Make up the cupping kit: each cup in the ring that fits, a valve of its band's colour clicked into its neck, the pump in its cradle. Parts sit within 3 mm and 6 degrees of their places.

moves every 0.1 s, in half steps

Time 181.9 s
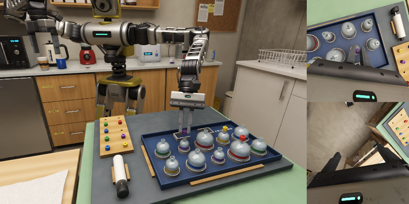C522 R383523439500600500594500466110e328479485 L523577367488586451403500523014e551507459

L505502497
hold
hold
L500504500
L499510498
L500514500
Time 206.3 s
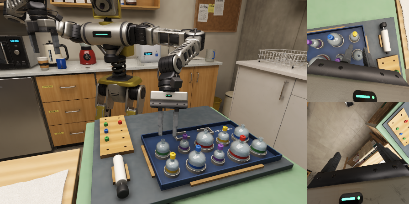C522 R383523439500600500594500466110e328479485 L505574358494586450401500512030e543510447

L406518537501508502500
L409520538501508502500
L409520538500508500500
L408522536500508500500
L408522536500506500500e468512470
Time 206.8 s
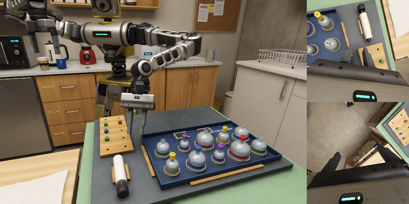C522 R383523439500600500594500466110e328479485 L480579368491586451402500519030e539513442

L410522537500506500500e464508468
L410522537500506500500e464516470
L410524537501506502500e456522468
L422522533
L443518522500504500500
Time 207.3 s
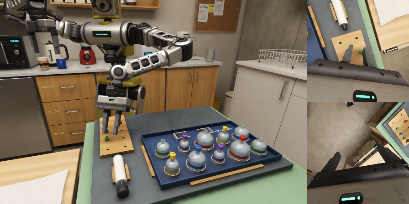C522 R383523439500600500594500466110e328479485 L457585378488587451403500523030e528518434

L468512512
L489506504
hold
hold
L501516502
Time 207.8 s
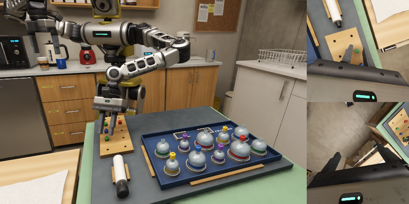C522 R383523439500600500594500466110e328479485 L455586379488586451403500524030e525519433

L501530502
L500528500
L497516499500500500500
L498508501
hold
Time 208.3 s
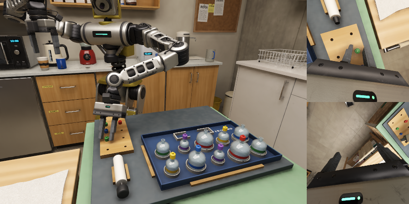C522 R383523439500600500594500466110e328479485 L454592379488587451403500524030e524522433

hold
L502500499500500500470
hold
L500500500
hold
L498496501
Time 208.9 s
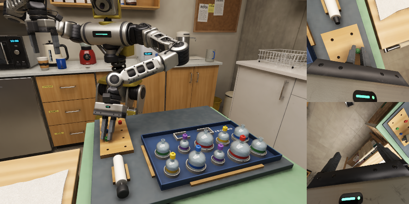C522 R383523439500600500594500466110e328479485 L455592379488587451403500524014e524522433

L500480500
L506460499
L530452492
L556454481
L575464474
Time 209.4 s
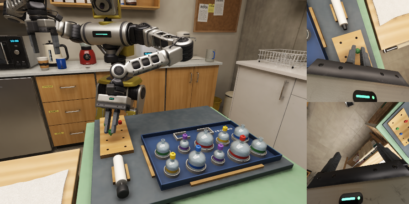C522 R383523439500600500594500466110e328479485 L459584377488587451403500524014e530517435

L585474471
L589484470
L591486469
L592486471
L590488472
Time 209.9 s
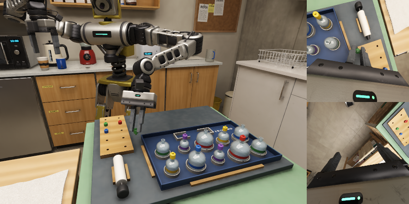C522 R383523439500600500594500466110e328479485 L485577369488587451403500524014e541512445

L589490470
L587492470
L568496478e512486512
L546500487
L521500492
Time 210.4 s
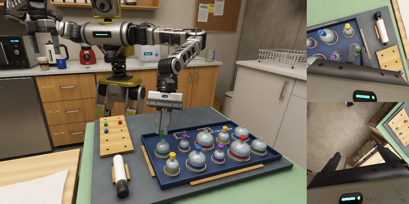C522 R383523439500600500594500466110e328479485 L505575362488586451403500524014e545509450

hold
hold
hold
L497506499
L497512499
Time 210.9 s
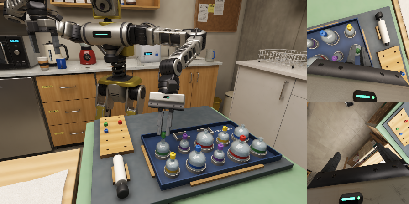C522 R383523439500600500594500466110e328479485 L505576362488586451403500524014e545510450

L499516498
L500516500
L502520503
L502524503
L503528505
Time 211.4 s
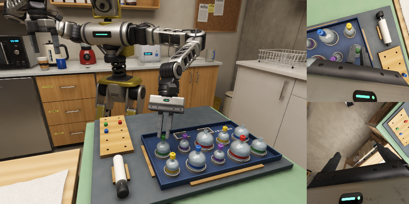C522 R383523439500600500594500466110e328479485 L505579361488586450403500524014e545510449

L503528505
L501508502
L500494500
L499496498
L497500499
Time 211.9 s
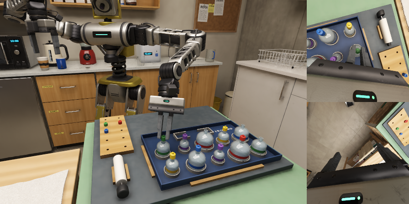C522 R383523439500600500594500466110e328479485 L505579361488587451403500524014e545510449

L498504501
L500502500
hold
hold
L500500500500500500516
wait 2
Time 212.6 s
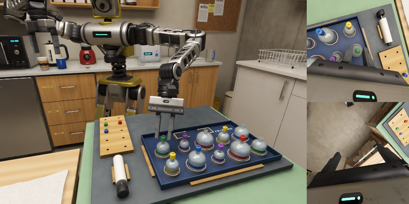C522 R383523439500600500594500466110e328479485 L505579362488586451403500524030e545511449

hold
L498490501
L495470503
L471462515
L439476534
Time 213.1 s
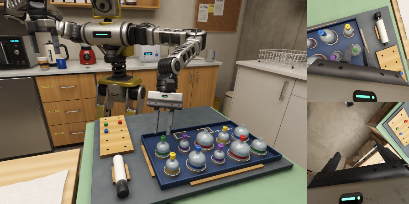C522 R383523439500600500594500466110e328479485 L504575362488586451403500524030e545509450

L415494546
L409510550
L409520550
L410524551
L409524550
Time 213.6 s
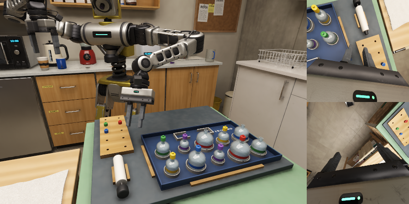C522 R383523439500600500594500466110e328479485 L481576375488586451403500524030e541512445

L409528550e461518462
L410528549e456520461
L411528550e449526461
L423528543e449528465
L446522530e460520475
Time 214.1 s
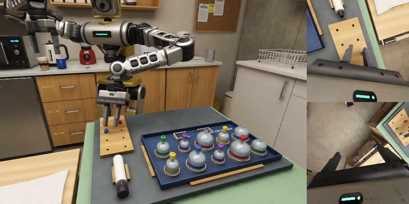C522 R383523439500600500594500466110e328479485 L455584390488587451403500524030e529519435

L471516517
L488508507
hold
hold
hold
